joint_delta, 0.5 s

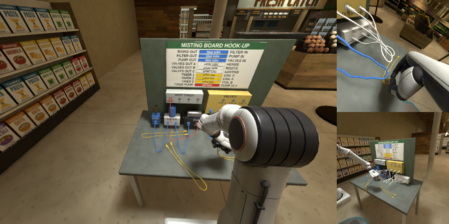R joints 3 15 119 -67 61 112, 558 -159 914, 14 -2 -99, -6 -100 1, 0, tips 24 57 155, 27 73 157, 9 64 89, -14 61 80, -31 59 72. Torso joints 502. Base. Camera 29 160 1584, 81 3 -59, 4 -100 0

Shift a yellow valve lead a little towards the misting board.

R471638518429408712501t504524486i505478485m500500501r500500500l501499501 B500500500
